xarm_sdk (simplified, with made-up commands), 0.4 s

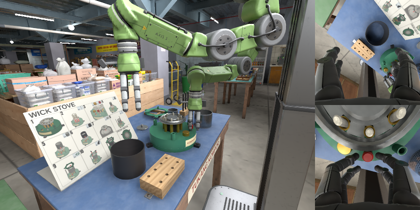R 277 130 855, 0 1 -100, 26 -96 -1, 38, tips 18 -27 147, 18 27 147, -18 26 146, -18 -26 146. L 383 472 1059, 0 0 -100, 64 -77 0, 126, tips 18 74 147, 18 -74 147, -18 -74 147, -18 74 147. Base. Camera 49 854 1186, 50 -82 -28, -86 -51 -4
right.set_servo_cartesian([277.2, 129.7, 855.2, -179.2, 0.0, 15.4])
right.set_gripper_position(253)
right.move_thumb(18.2, -26.8, 146.7)
right.move_index(18.4, 26.7, 146.8)
right.move_middle(-18.4, 25.8, 146.5)
right.move_ring(-18.4, -25.8, 146.5)
left.set_servo_cartesian([383.0, 471.9, 1059.2, 179.9, 0.0, 39.8])
left.set_gripper_position(850)
left.move_thumb(18.4, 74.0, 146.6)
left.move_index(18.4, -74.1, 146.5)
left.move_middle(-18.4, -74.1, 146.5)
left.move_ring(-18.4, 74.1, 146.5)
base.move(0.0, 0.0, 0.0)

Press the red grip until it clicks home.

right.set_servo_cartesian([272.5, 138.1, 879.4, -179.7, 0.2, 15.4])
right.set_gripper_position(254)
right.move_thumb(18.2, -26.9, 146.7)
right.move_index(18.4, 26.5, 146.8)
right.move_middle(-18.4, 26.8, 146.4)
right.move_ring(-18.4, -26.8, 146.5)
left.set_servo_cartesian([383.2, 471.9, 1059.2, 179.9, -0.1, 39.8])
base.move(0.0, -0.2, 0.0)
